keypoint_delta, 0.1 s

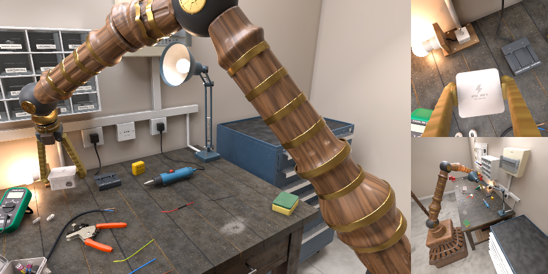R -507 437 865, -11 93 36, 95 0 30, 93. Camera 1401, 0 32 95, 100 0 0

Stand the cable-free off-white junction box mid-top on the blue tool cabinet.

R526464491506501502495501499
